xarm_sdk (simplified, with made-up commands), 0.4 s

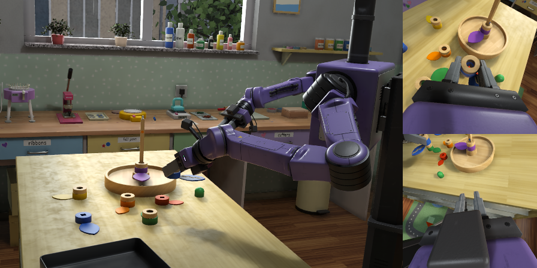R 489 11 141, 29 76 -57, 93 -36 0, 20. L 443 393 115, 79 -21 -58, -25 -97 0, 40. Camera -253 1569 543, 45 -86 -23, -88 -47 6
right.set_servo_cartesian([488.8, 11.1, 141.4, 179.7, -54.9, 69.4])
right.set_gripper_position(182)
left.set_servo_cartesian([443.2, 393.2, 114.7, 180.0, -54.9, -14.5])
left.set_gripper_position(366)

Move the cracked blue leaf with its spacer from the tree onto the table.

right.set_servo_cartesian([489.3, 10.8, 141.3, 179.7, -54.9, 69.4])
left.set_servo_cartesian([418.4, 406.6, 91.8, 180.3, -54.8, -17.0])
left.set_gripper_position(323)
